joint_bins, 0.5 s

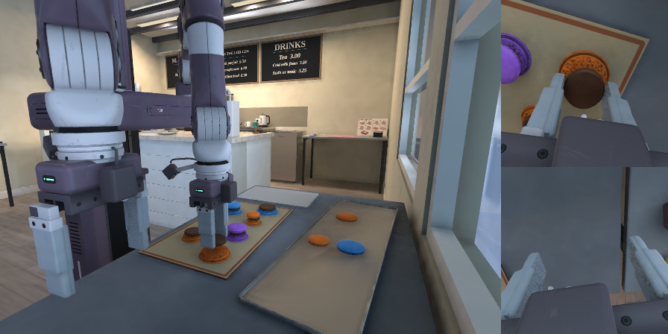R joints 39 41 19 122 -4 -2 -35, 283 -372 120, 1 0 -100, 0 -100 0, 94. L joints -54 65 8 93 -1 14 55, 300 -138 49, 0 0 -100, 0 -100 0, 44. Torso joints 813. Base. Camera 554 -580 285, -36 91 -18, 93 37 0

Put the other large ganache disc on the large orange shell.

128 128 128 128 128 128 128 255 128 137 129 120 128 127 128 159 128 128 128 128
